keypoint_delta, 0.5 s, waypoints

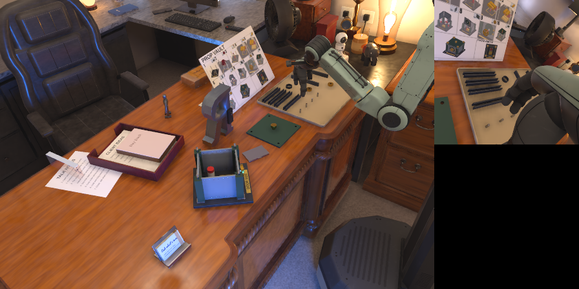R 286 797 1274, 0 100 0, -1 0 100, 67, tips 19 12 149, 30 101 150, 8 96 150, -13 48 80. Base. Camera 983, -5 65 76, 100 8 0

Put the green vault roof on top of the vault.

R425499467513499519482500481t500508500i500489500m500492500r500500500 B500500500
